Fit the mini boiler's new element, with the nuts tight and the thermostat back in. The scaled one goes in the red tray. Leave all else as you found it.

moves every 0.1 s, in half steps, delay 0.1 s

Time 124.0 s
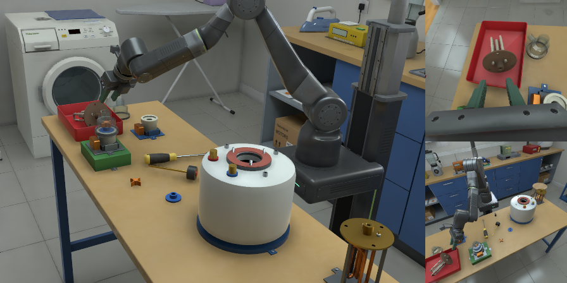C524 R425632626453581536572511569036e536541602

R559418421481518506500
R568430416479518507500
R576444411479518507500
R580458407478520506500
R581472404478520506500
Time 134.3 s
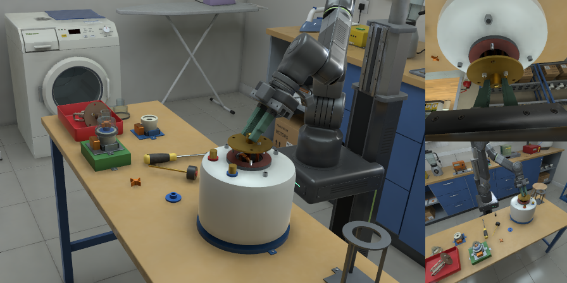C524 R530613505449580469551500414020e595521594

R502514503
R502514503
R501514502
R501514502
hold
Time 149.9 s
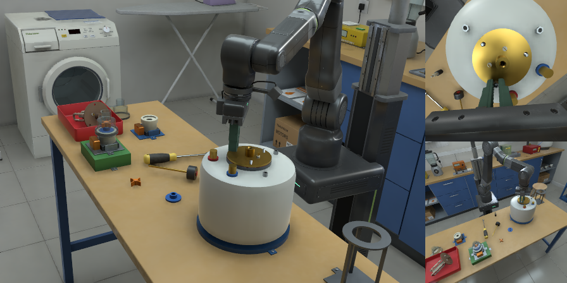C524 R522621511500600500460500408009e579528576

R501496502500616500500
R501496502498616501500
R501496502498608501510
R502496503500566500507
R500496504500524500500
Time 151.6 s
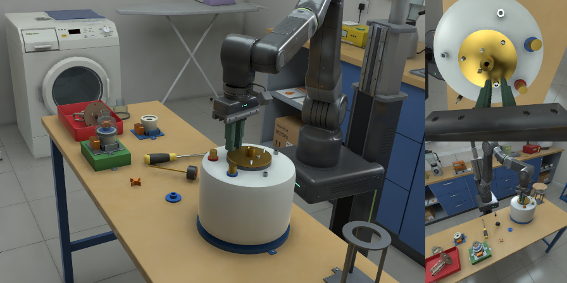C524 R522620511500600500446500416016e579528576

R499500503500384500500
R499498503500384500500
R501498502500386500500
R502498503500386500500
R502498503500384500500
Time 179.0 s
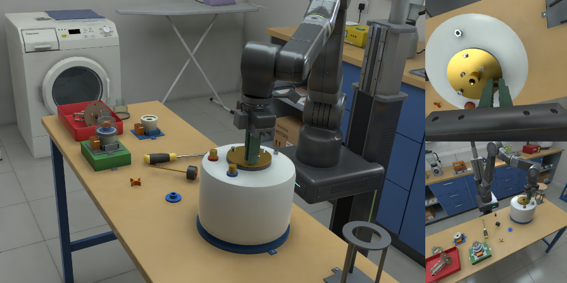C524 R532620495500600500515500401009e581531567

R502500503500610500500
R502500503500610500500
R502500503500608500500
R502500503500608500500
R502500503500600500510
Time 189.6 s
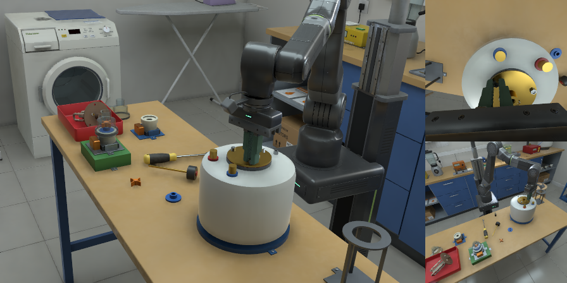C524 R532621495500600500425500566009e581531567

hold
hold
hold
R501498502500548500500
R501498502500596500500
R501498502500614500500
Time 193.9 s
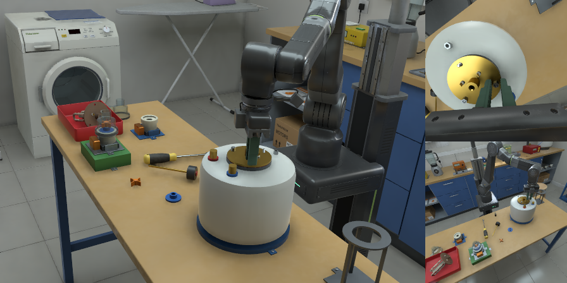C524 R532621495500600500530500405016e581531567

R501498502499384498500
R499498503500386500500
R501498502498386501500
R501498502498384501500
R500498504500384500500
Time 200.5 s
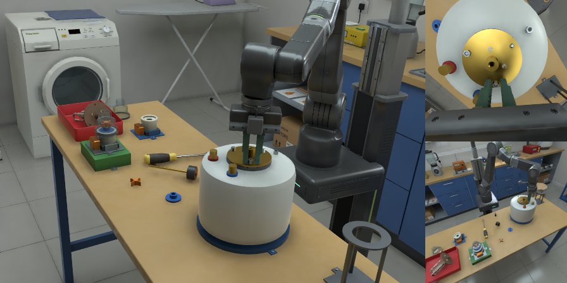C524 R532621495500600500599500516016e581531567

R501498502500386500500
R501498502498386501500
R501498502498384501500
R500498504500384500500
R500500504500384500500
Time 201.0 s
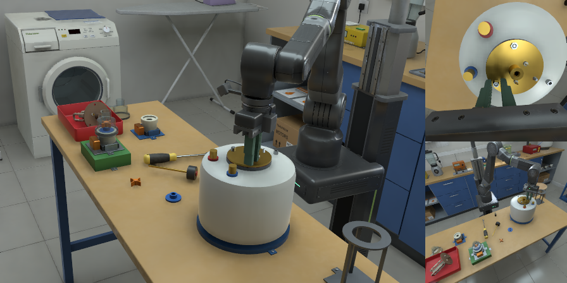C524 R532621495500600500532500595016e581531567

R499500503500384500500
R501498502500384500500
R501498502498384501500
R501498502498392501484
R499498503500432500500
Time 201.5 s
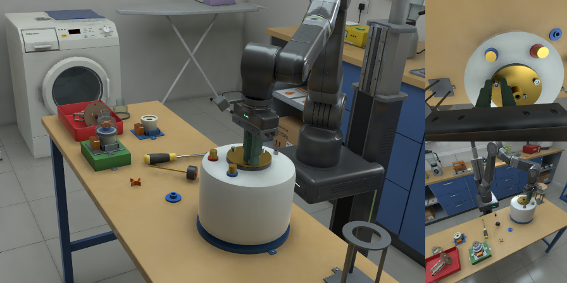C524 R532621495500600500432500574016e581531567

hold
hold
R502498503
hold
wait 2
R502498503500548500500
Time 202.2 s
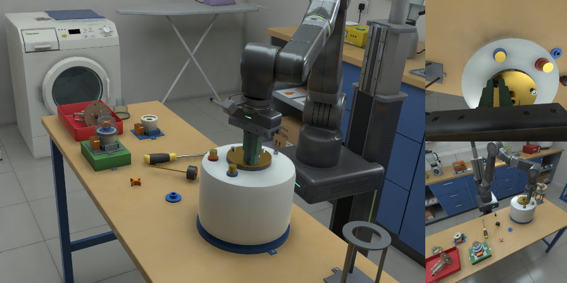C524 R532621495500600500425500566009e581531567

R502498503500596500500
R502498503500614500500
R502498503500616500500
R502498503500616500500
R502498503500616500500
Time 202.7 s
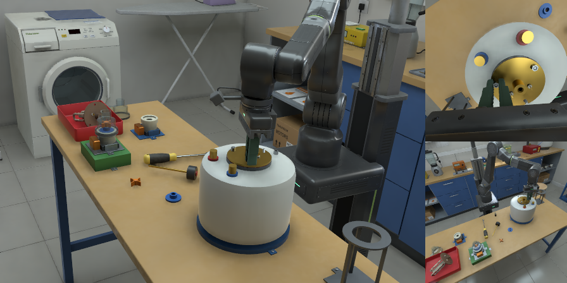C524 R532621495500600500505500600009e581531567

R502498503500616500500
R502498503500616500500
R502498503500616500500
R502498503500616500500
R501498502500614500500
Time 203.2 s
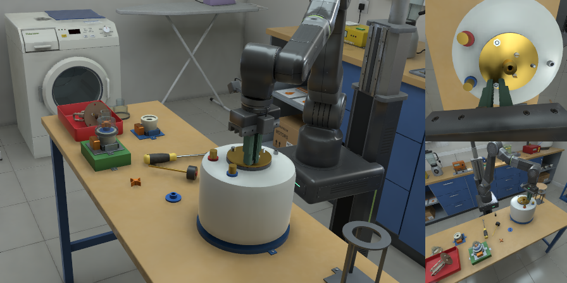C524 R532621495500600500591500541009e581531567

R501498502500614500500
R501498502500616500500
R501498502500616500500
R501498502500616500500
R501498502500616500500
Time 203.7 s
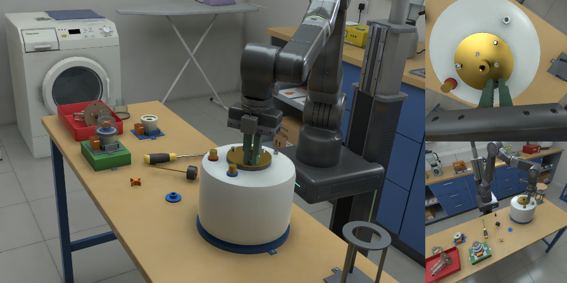C524 R532621495500600500579500439009e581531567

R501498502500616500500
R501496502498616501500
R502496503498616501500
R502496503500612500500
R502496503500600500500
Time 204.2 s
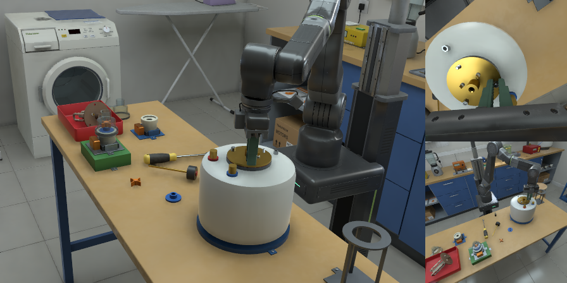C524 R532621495500600500482500402009e581531567

R502496503500586500500
R502496503500578500500
R502496503500576500500
R502496503500578500500
R502496503500572500500
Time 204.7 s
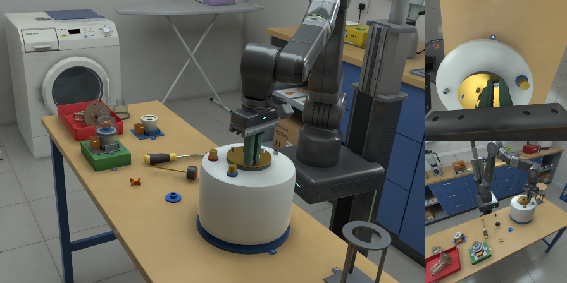C524 R532621495500600500418500443009e581531567

R502496503500546500500
hold
hold
hold
R502496503500502500510
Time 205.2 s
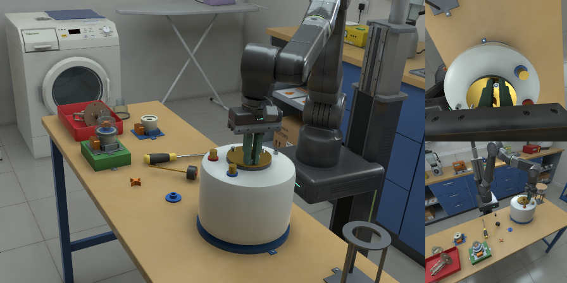C524 R532621495500600500405500468010e581531567

R502496503500500500509
hold
hold
R499500503
hold
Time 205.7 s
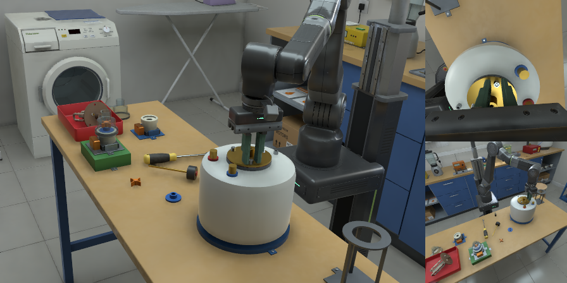C524 R532621495500600500405500468019e581531567

hold
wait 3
R503474505500492500500
R508452509500478500500
R515448519498452501500
R520458528500430500500
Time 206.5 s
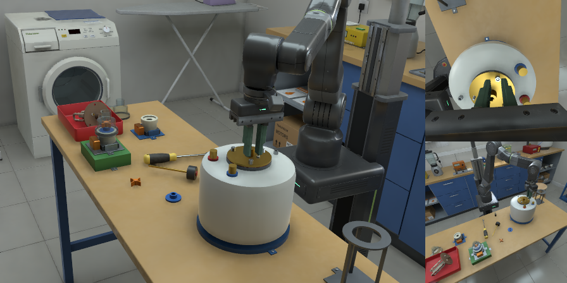C524 R534614497500600500413500451019e583529571

R522474531500418500500
R524492530500414500500
R524502530500414500500
R524506530500414500500
R525510532502412499500
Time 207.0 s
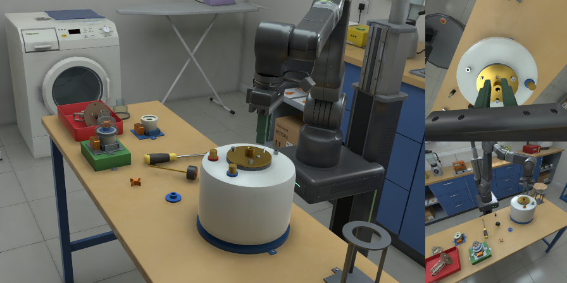C524 R540611505499600500475500403019e587525580

R525512532502412499500
R522514531500414500500
R522514531500414500500
R524514530500414500500
R523514528500416500500
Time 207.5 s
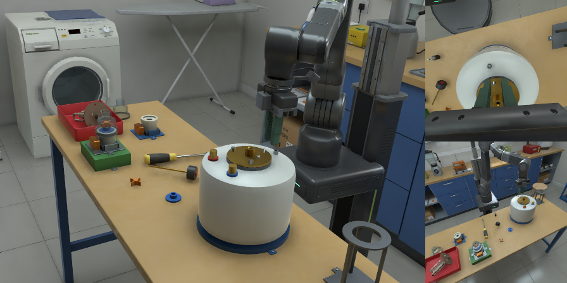C524 R546615513500600500554500416019e591523587

R518512524500432500500
R513508518502452499500
R506504510500474500500
hold
hold
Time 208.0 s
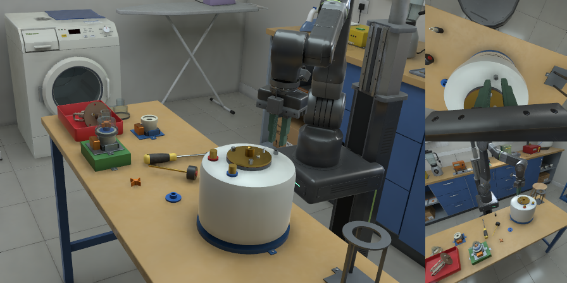C524 R549618516500600500582500442019e592522590

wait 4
R500500500
hold
hold
hold
R499516503
R498530505
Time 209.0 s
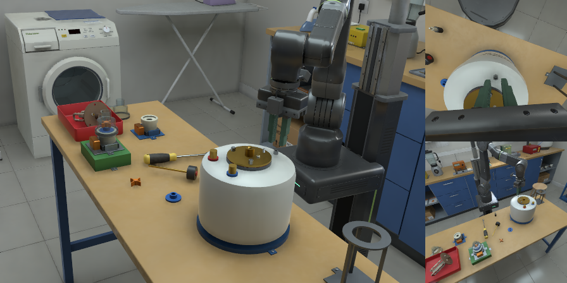C524 R549618516500600500581500442019e592522589

R499532503
R499526503
R501514502
hold
hold
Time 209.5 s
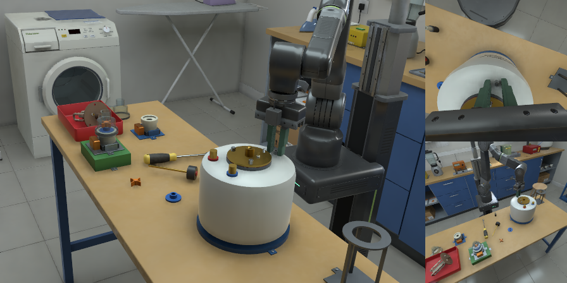C524 R549625516500600500581500442019e591523587

R499498503500498500481
hold
hold
hold
R501500502
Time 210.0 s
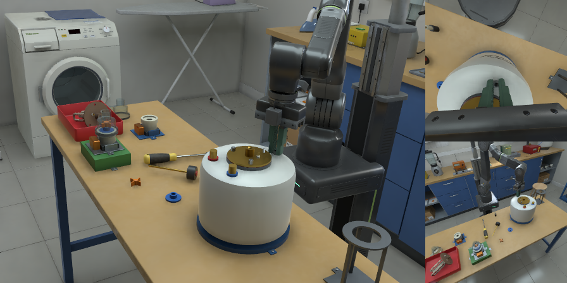C524 R549625516500600500582500443009e591523587

hold
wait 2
R500488500500476500500
R500474500500450500500
R498466501500426500500
R496466500500410500500
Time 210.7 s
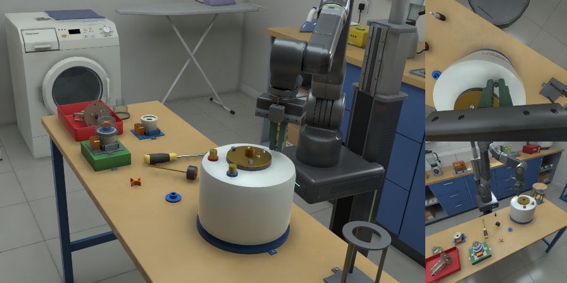C524 R549620516500600500596500473009e592522589

R492476498500402500500
R487488493500400500500
R483496491500400500500
R483498491500398500500
R484498493500398500500
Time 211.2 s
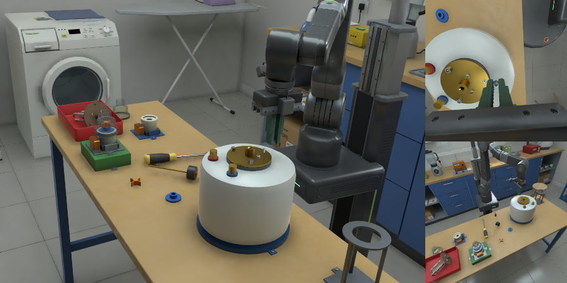C524 R545617514500600500579500562009e591523587

R484498493500400500500
R483498491500400500500
R484500493498398501500
R488500495498400501500
R494502497498408501500
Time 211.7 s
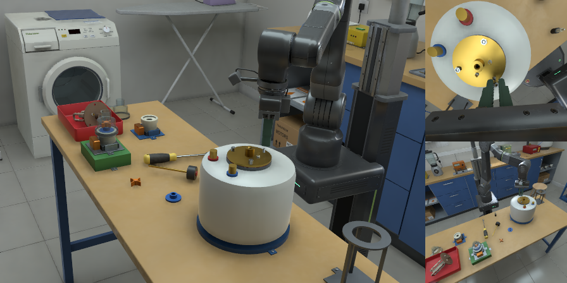C524 R541617512500600500496500600009e589524584

R497506499500424500500
R498506501500444500500
R499502503500470500500
R501500502500490500500
R501498502
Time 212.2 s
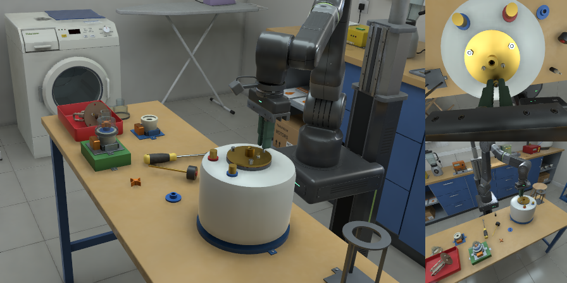C524 R541618511500600500454500589009e588524583

hold
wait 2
R500504504
R502510503
R501512502
R501508502
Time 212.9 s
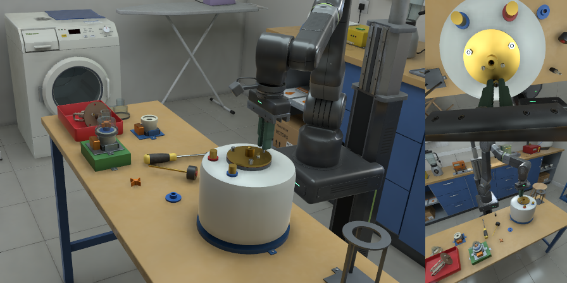C524 R541619512500600500454500589009e588524582

R499504503
hold
hold
R499502503500544500500
R499502503500590500500
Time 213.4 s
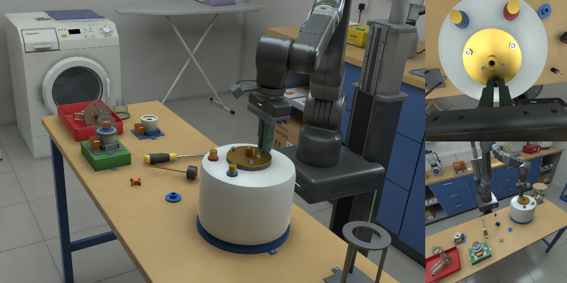C524 R541620511500600500466500594009e588524582

R499502503500606500500
R499502503500608500500
R499502503500608500500
R499502503500608500500
R499502503500610500500
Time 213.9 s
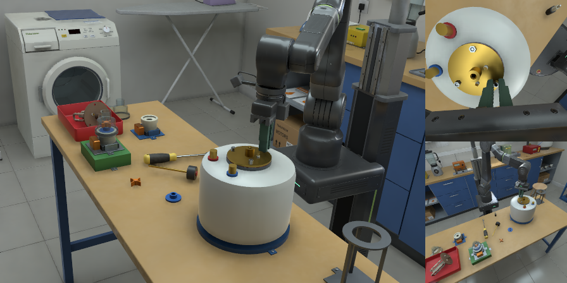C524 R541620511500600500560500580009e588524582

R499502503500610500500
R500500504500608500500
R500500504500608500500
R500500504502608499500
R500500504502608499500
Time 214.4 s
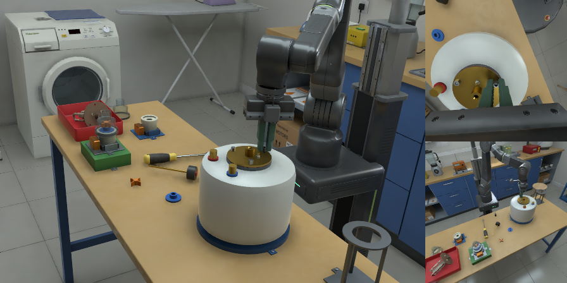C524 R541620511500600500600500491009e588524582

R500500504500608500500
R500500504500608500500
R500500504500608500500
R500500504500608500500
R500500504500608500500
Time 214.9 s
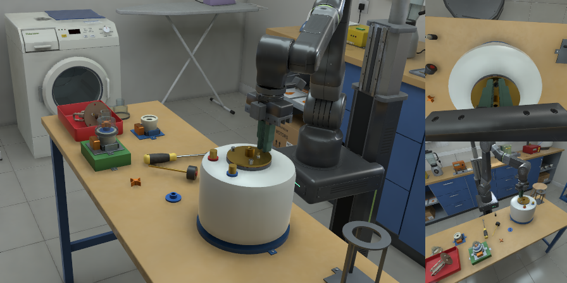C524 R541620511500600500545500411009e588524582

R500500504500610500500
R500500504500608500500
R500500504500608500500
R500500504500608500500
R499500503500608500500
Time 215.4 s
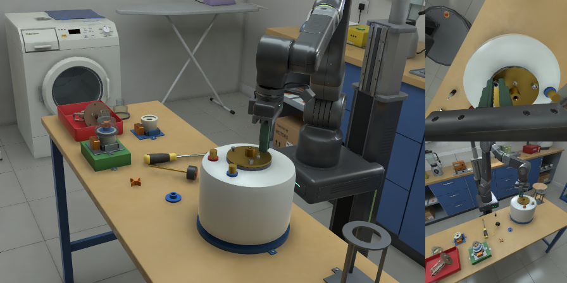C524 R541620511500600500448500414009e588524582

R499500503500608500500
R499500503500600500510
R499500503500562500507
R499500503500522500500
hold
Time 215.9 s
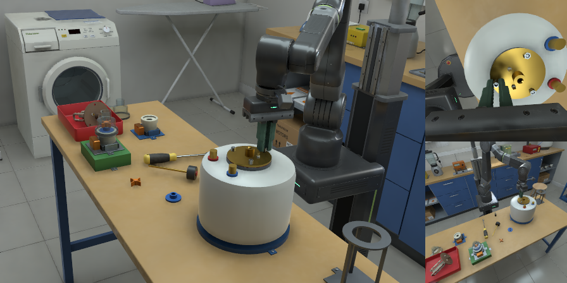C524 R541620511500600500406500467013e588524582

hold
hold
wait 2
R501498502498452501500
R501498502498404501500
R502498503500386500500
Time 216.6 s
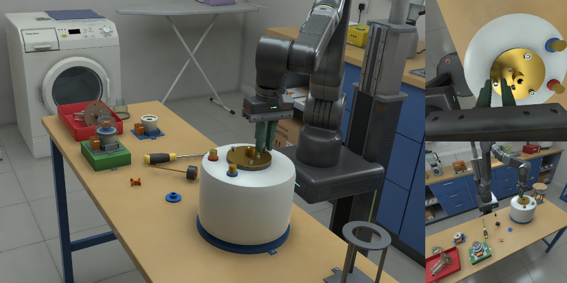C524 R541620511500600500417500444016e588524582

R501500502502384499500
R501500502500384500500
R501500502500384500500
R499498503500384500500
R499498503500384500500
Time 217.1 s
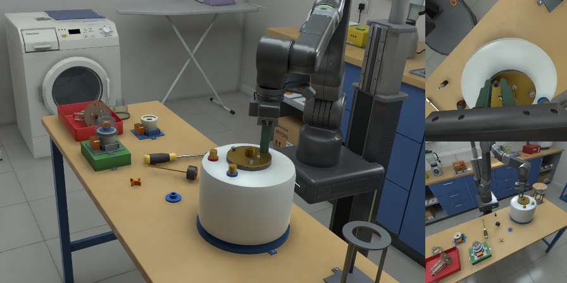C524 R541620512500600500511500401016e588524582

R501498502500384500500
R501500502500384500500
R501500502500384500500
R499500503500386500500
R499498503500386500500
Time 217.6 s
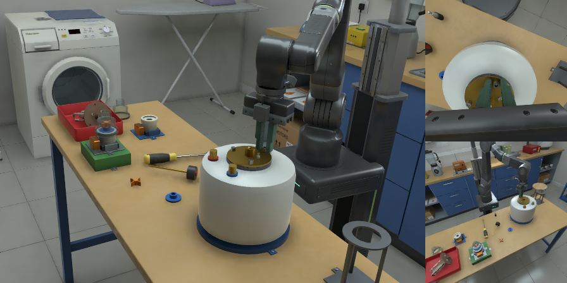C524 R541621511500600500593500464016e588524582

R499498503500384500500
R501498502500384500500
R501500502500384500500
R501500502500384500500
R501498502500384500500
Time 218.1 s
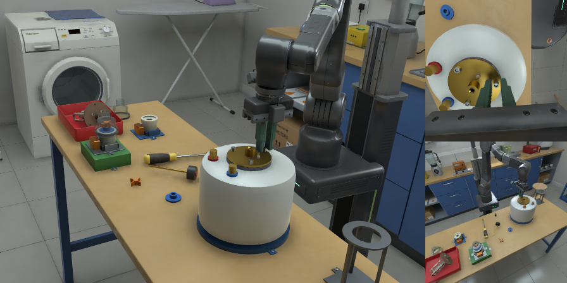C524 R541621512500600500575500566016e588524582

R501498502498384501500
R499498503498384501500
R499498503500384500500
R499500503500384500500
R501500502500384500500
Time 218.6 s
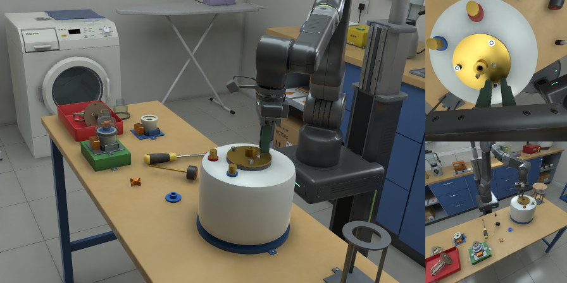C524 R541620512500600500476500597016e588524582

R501498502500394500484
R501498502500434500500
R499500503500476500500
R499500503
hold
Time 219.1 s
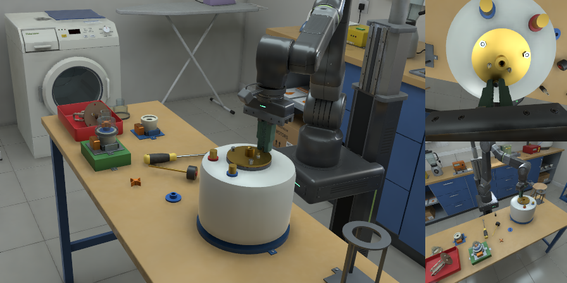C524 R541620511500600500424500565009e588524582

hold
R499500503500548500500
R499500503500596500500
R499500503500614500500
R499500503500616500500
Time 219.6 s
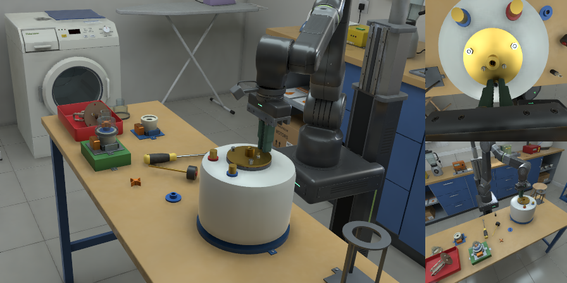C524 R541620511500600500471500596009e588524582

R499500503500616500500
R499500503500616500500
R499500503500616500500
R499498503500616500500
R499498503500616500500
